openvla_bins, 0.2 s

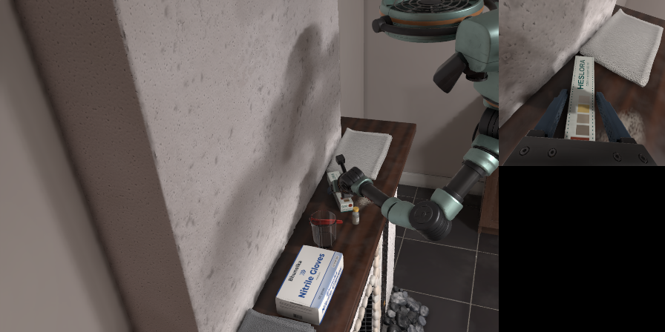R 308 82 1788, 0 17 99, 99 -15 3, 56. Camera 1096, -12 -83 -54

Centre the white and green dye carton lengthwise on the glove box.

128 128 128 128 128 128 124
